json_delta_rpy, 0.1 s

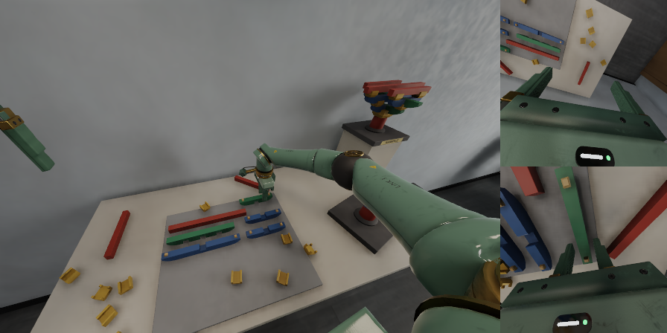R 585 -283 47, 0 -1 -100, 99 -11 0, 36. L 471 250 440, 0 0 -100, 0 100 0, 110. Base. Head -23 38. Camera 141 -34 600, 73 -31 -62, -39 -92 0

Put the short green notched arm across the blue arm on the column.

{"right": {"position": {"x": 0.1, "y": -0.5, "z": -3.1}}}
